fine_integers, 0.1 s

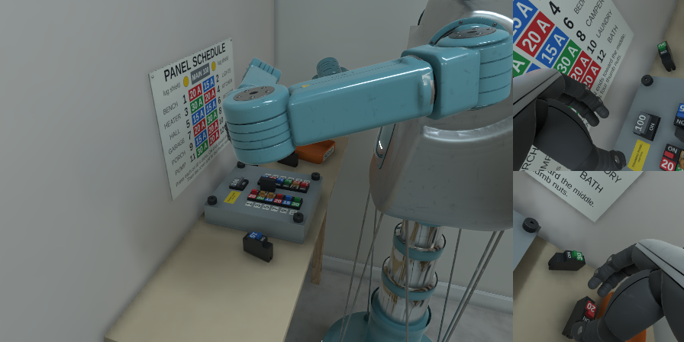R 406 -211 160, 0 0 -100, 96 -27 0, 43, tips 15 15 125, 24 73 126, 7 74 125. L 473 54 228, 0 0 -100, -84 53 0, 43, tips 15 -15 125, 24 -73 126, 6 -74 125. Base. Camera 137 806 631, 32 -80 -51, -94 -35 -3
40602,-21086,16009,24998,18989,-24,4329,1530,1500,12457,2389,7298,12566,657,7361,12539,47278,5359,22782,-15130,27488,-47,4331,1544,-1499,12457,2385,-7303,12564,611,-7356,12533,0,0,0

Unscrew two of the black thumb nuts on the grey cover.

42887,-17342,15103,25742,17985,-43,3302,1579,2397,12256,2338,6652,12416,656,6697,12339,47275,7149,19732,-13020,28592,-9,3331,1594,-2396,12257,2335,-6654,12413,611,-6736,12384,-12,26,1
